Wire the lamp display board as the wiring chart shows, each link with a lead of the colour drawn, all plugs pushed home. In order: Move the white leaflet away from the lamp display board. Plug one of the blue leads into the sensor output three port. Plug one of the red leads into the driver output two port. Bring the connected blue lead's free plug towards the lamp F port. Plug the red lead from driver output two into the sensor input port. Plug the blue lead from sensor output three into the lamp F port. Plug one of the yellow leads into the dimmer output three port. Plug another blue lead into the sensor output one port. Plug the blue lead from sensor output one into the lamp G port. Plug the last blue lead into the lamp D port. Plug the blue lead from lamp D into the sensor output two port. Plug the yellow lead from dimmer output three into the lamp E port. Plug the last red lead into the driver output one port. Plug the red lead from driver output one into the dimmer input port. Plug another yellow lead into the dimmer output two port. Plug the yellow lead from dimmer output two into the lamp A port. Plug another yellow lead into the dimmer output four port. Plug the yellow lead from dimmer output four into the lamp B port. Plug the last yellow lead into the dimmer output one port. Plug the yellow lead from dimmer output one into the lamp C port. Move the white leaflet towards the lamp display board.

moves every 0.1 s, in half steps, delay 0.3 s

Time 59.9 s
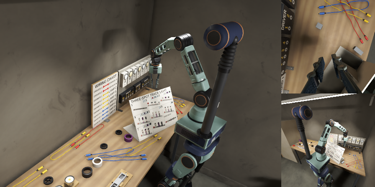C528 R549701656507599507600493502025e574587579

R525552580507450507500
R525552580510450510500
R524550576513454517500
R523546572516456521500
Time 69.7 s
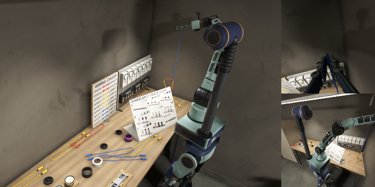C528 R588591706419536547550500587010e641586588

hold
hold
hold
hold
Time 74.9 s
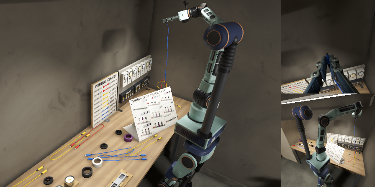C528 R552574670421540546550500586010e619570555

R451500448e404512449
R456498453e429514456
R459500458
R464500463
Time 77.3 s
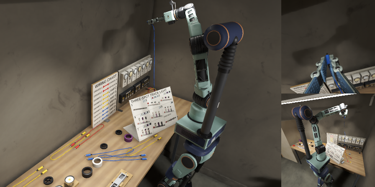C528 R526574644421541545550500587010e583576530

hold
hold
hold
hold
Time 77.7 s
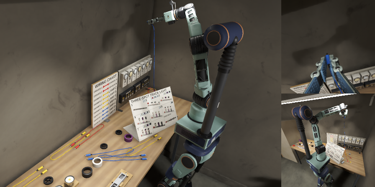C528 R526574644421541545550500587010e583576530

hold
hold
hold
hold
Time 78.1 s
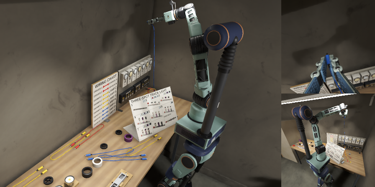C528 R526574644421541545550500587010e583576530

hold
hold
hold
hold
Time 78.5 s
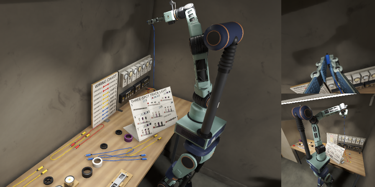C528 R526574644421541545550500587010e583576530

hold
hold
hold
hold
hold
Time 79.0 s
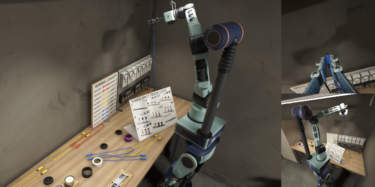C528 R526574644421541545550500587010e583576530

hold
hold
hold
hold
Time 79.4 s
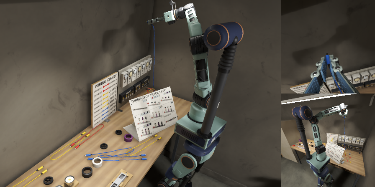C528 R526574644421541545550500587010e583576530

hold
hold
hold
hold
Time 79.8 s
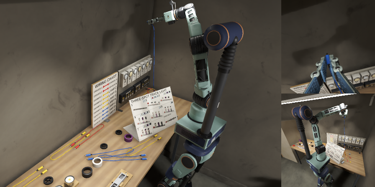C528 R526574644421541545550500587010e583576530

hold
hold
hold
hold
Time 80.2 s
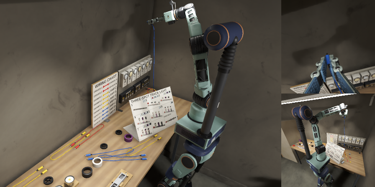C528 R526574644421541545550500587010e583576530

hold
hold
hold
hold
hold
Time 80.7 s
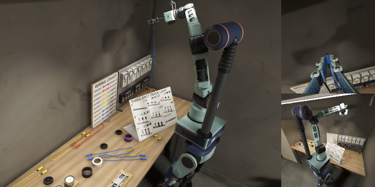C528 R526574644421541545550500587010e583576530

hold
hold
hold
hold
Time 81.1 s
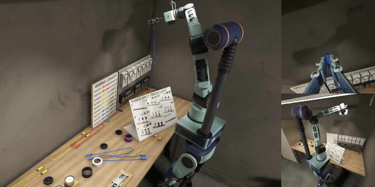C528 R526574644421541545550500587010e583576530

hold
hold
hold
hold
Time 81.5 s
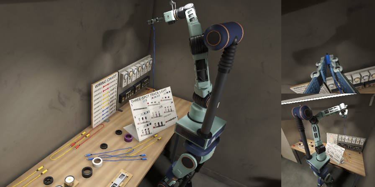C528 R526574644421541545550500587010e583576530

hold
hold
hold
hold
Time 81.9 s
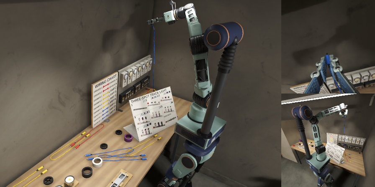C528 R526574644421541545550500587010e583576530

hold
hold
hold
hold
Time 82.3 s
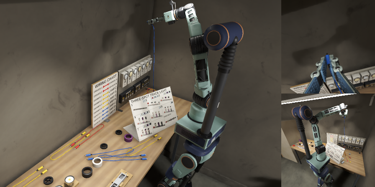C528 R526574644421541545550500587010e583576530

hold
hold
hold
hold
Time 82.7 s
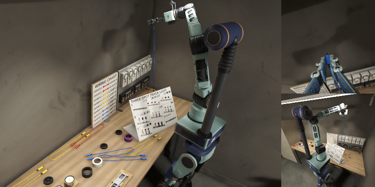C528 R526574644421541545550500587010e583576530

hold
hold
hold
hold
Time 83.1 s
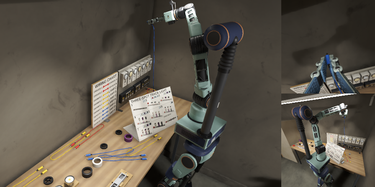C528 R526574644421541545550500587010e583576530

hold
hold
hold
hold
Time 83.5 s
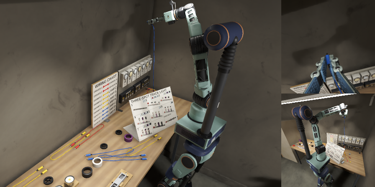C528 R526574644421541545550500587010e583576530

hold
hold
hold
hold
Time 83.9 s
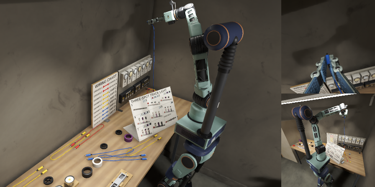C528 R526574644421541545550500587010e583576530

hold
hold
hold
hold
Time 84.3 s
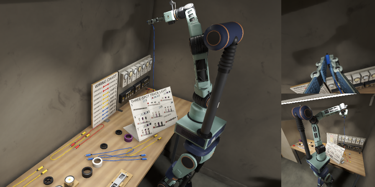C528 R526574644421541545550500587010e583576530

hold
hold
hold
hold
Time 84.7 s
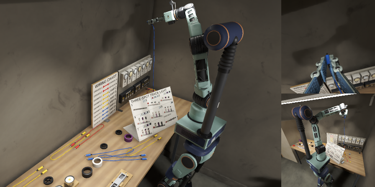C528 R526574644421541545550500587010e583576530

hold
hold
hold
hold
